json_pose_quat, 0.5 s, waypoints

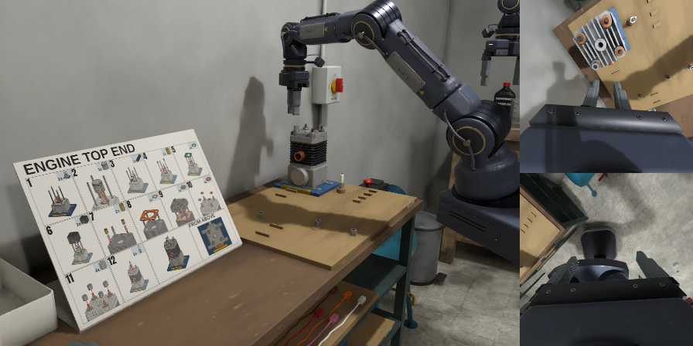R 341 -125 1209, 0 0 -100, 0 -100 0, 110. L 529 467 1120, 0 0 -100, -100 -5 0, 26. Base. Camera -724 959 1298, 92 -28 -27, -29 -96 0
{"right": {"position": [0.341, -0.125, 1.209], "rotation": [0.000, 1.000, 0.000, -0.001], "gripper": 0.110}, "left": {"position": [0.529, 0.467, 1.120], "rotation": [0.001, -0.724, 0.690, 0.002], "gripper": 0.026}, "base": [0.000, 0.000, 0.000]}

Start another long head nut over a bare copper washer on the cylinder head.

{"right": {"position": [0.340, -0.125, 1.210]}, "left": {"position": [0.454, 0.528, 1.080], "rotation": [0.000, -0.936, 0.351, 0.001]}}
